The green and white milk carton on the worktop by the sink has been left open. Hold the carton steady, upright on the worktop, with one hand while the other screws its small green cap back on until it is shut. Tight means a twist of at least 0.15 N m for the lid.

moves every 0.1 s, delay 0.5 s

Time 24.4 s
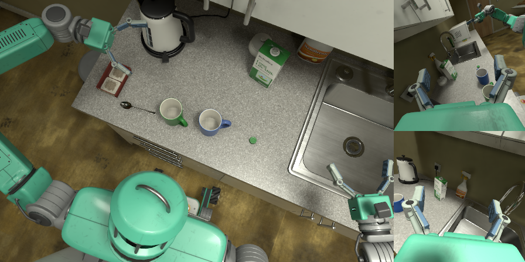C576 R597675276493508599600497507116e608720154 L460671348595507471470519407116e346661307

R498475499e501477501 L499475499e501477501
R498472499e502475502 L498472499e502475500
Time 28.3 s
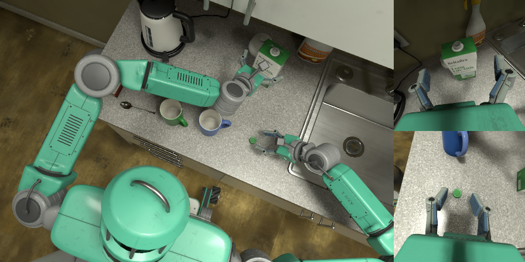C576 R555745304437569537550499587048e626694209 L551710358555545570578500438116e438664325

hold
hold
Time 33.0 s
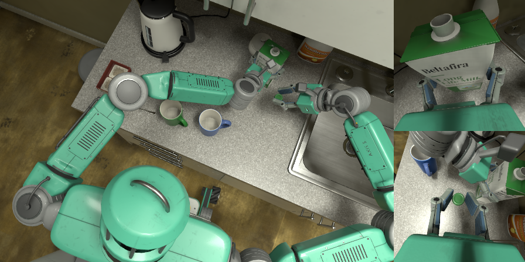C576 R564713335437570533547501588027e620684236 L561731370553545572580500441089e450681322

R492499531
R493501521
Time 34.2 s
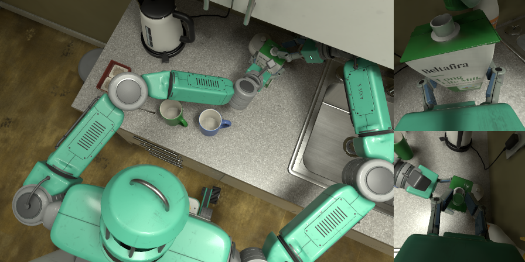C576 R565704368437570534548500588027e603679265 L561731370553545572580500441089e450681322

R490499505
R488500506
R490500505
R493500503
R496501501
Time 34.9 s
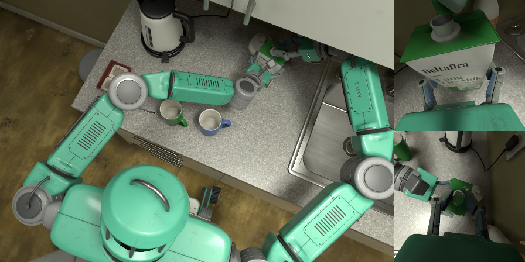C576 R563704369437570534548500588027e602679266 L561731370553545572580500441089e450681322

R498503499
R499504499
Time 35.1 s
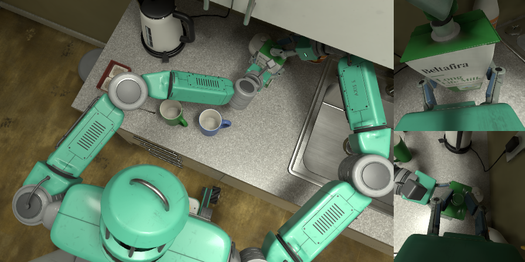C576 R561704370437570534548500588027e601679267 L561731370553545572580500441089e450681322

hold
hold
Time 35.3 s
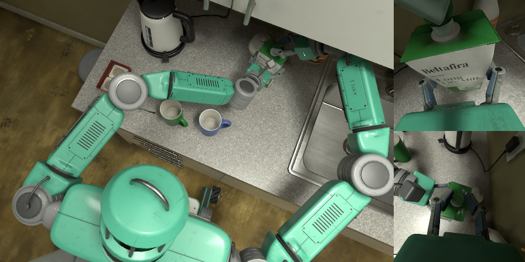C576 R561705371437570534548500588027e601679268 L561731370553545572580500441089e450681322

R498500499
hold
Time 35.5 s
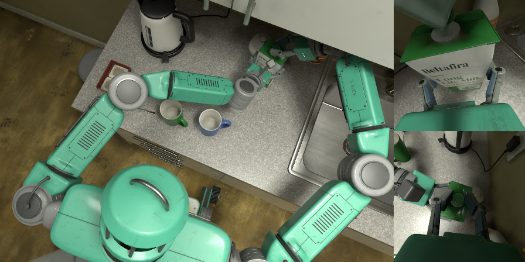C576 R561706371437570534548500588027e601679268 L561731370553545572580500441089e450681322

R498500499500500499511
hold
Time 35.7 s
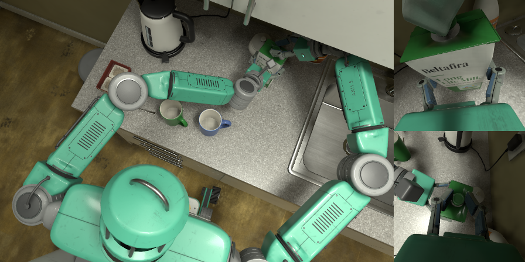C576 R561707371437570534548501588027e601680268 L561731370553545572581500441089e450681322

hold
R498500499500500500500
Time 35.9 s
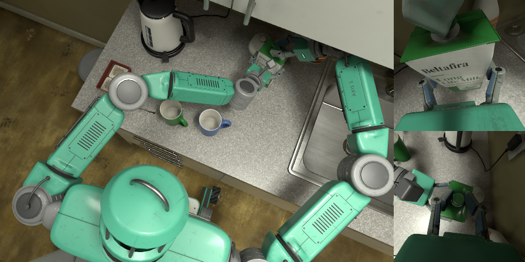C576 R561707371437569534548501588027e601680268 L561731370553545572580501441089e451681322

hold
hold
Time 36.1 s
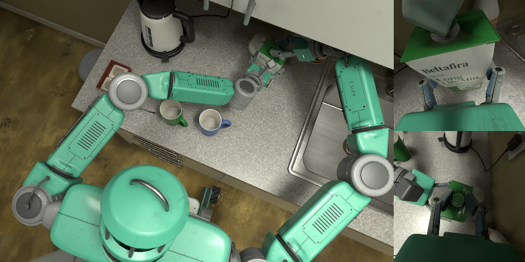C576 R561707371437570534548500588027e601680268 L561731370553545572580501441089e450681322

R499497499500500499500
R498497499497500493500
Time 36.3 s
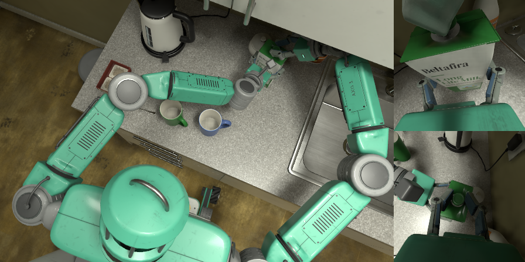C576 R561707371437570534548500588027e601680268 L561731370553545572580501441089e450681322

R497497499493500487500
R496497499491500484500
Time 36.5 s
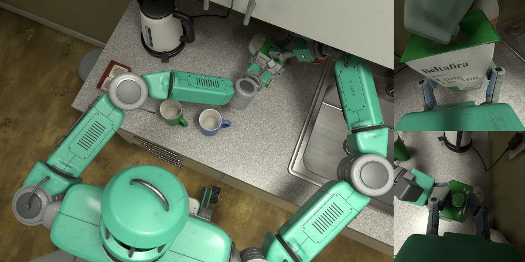C576 R561707371437570534548501588038e601680268 L561731370553545572580501441089e450681322

R497498499490500482500
R498499499490500482500
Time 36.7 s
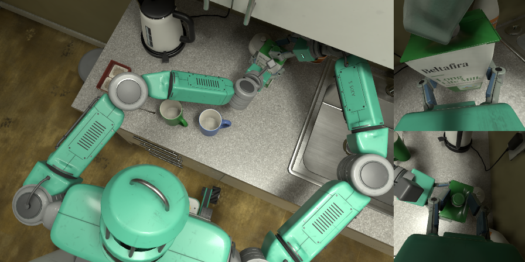C576 R561707371437570534548501588038e601680268 L561731370553545572580501441089e450681322

R498500499490500482500
R499501498490500482500
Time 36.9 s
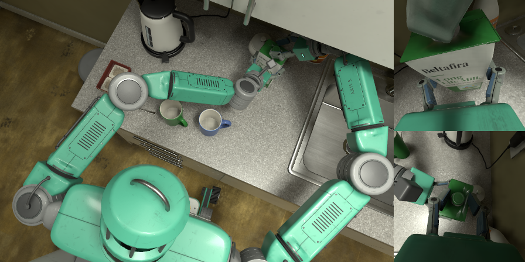C576 R561707371441574532548500588038e600679269 L561731370553545572581501441089e450681322

R499500498491500482500
R499500498491500482500
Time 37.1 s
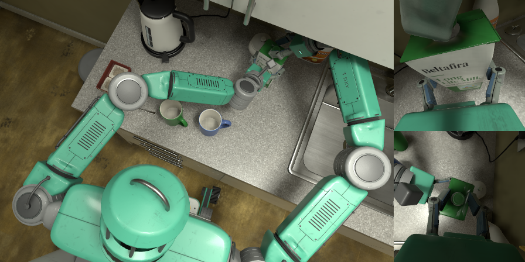C576 R561707371448580528548501588038e596675271 L561731370553545572580501441089e450681322

R499500498490500482500
R498499498491500484500
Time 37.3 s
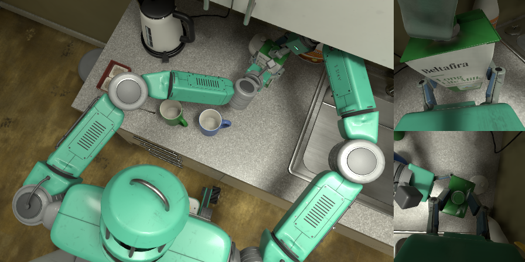C576 R561707371461590520548501588038e591671275 L561731370553545572580500441089e450681322

R498498498493497487500
R499498498497482492500
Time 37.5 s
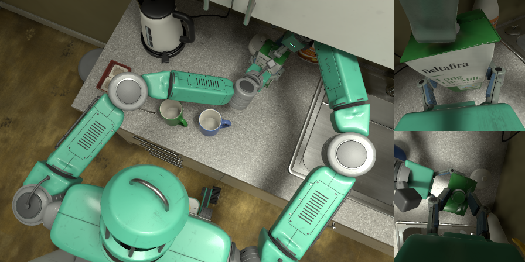C576 R561708371473595514548501588038e585668278 L561731370553545572580500441089e450681322

R499499498499465497500
R499499498500453500500
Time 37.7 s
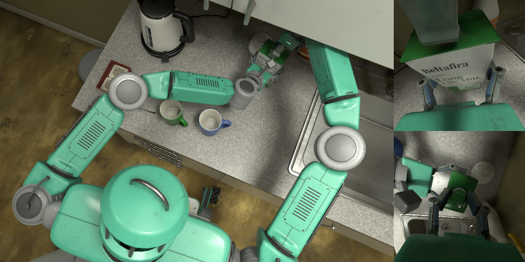C576 R561708371485599508548500588038e579665281 L561731370553545572580501441089e450681322

R499499498500448500500
R499499498500447500500
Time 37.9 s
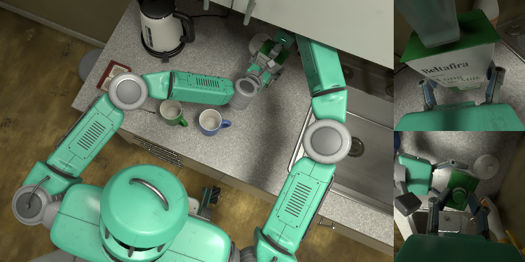C576 R561708371496600502548501588038e572665285 L561731370553545572580500441089e451681322

R498499498500447500500
R498499498500450500500
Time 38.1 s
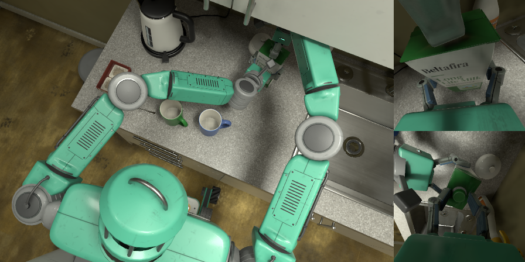C576 R561708371500600500533500594038e569664286 L560731370553545572580500441089e451681322

R498498498500455500500
R499498498500472500500
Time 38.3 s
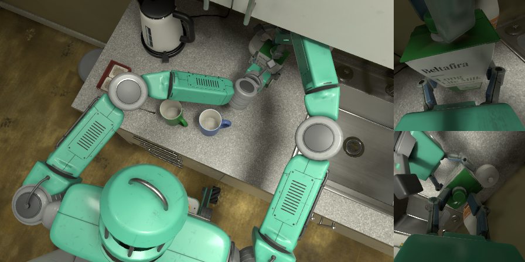C576 R561708371500600499499501600038e569665287 L561731370553545572580501441089e451681322

R499498498500489500500
hold
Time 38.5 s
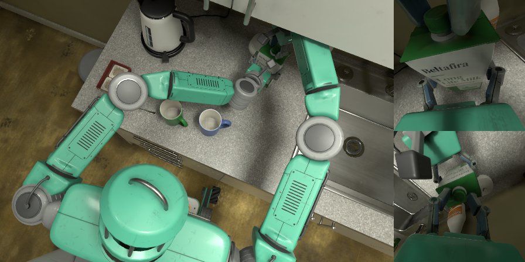C576 R561708371500600500462501592038e569666287 L561731370553545572580501441089e451681322

R498498498500500500462
hold
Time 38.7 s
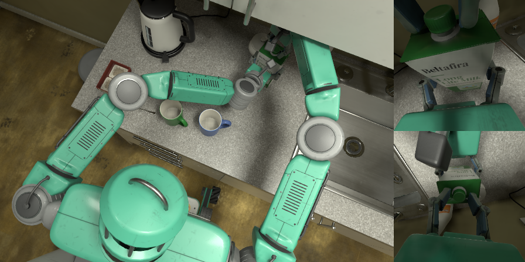C576 R561708371500600500432501574038e569666287 L561731370553545572580501441089e451681322

hold
hold
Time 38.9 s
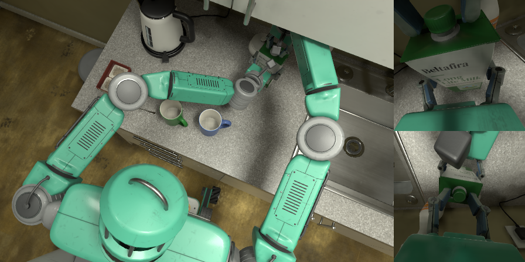C576 R561708371500600500422501562038e569666287 L561731370553545572580501441089e451681322

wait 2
R498499498500503500500
R498499498500519500500
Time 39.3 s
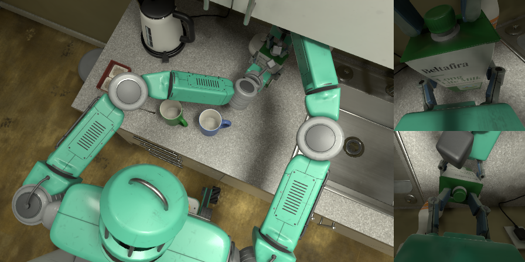C576 R561708371500600499421501561038e569666287 L561731370553545572580501441089e451681322

R498499498500536500500
R498499498500548500500
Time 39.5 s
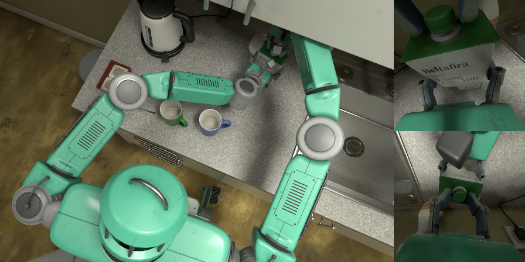C576 R561708371500600499421500561027e569666287 L561731370553545572580501441089e451681322

R498499498500553500500
R498499498501556499500
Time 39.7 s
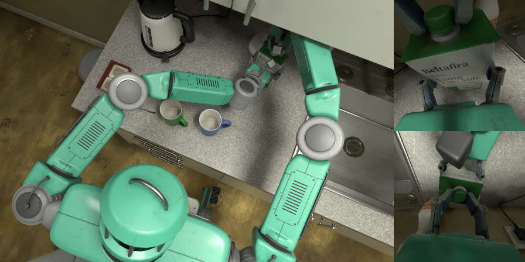C576 R561708371500600499421501561027e569666287 L561731370553545572580501441089e451681322

R498499498500556499500
R498499498500556500500
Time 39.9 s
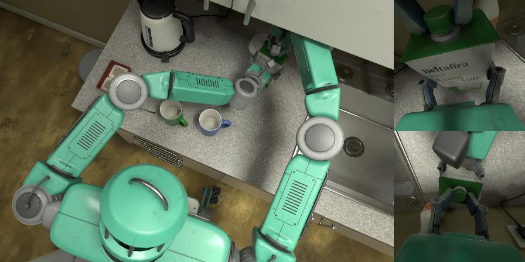C576 R561708371500600499427501569027e569666287 L561731370553545572580501441089e451681322

R498499499501556500500
R498499498501556499500
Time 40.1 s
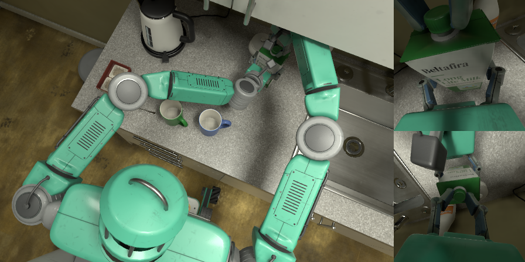C576 R561708371500600499454501589027e569666287 L561731370553545572580501441089e451681322

R498499498500556499500
R498499499500556499500
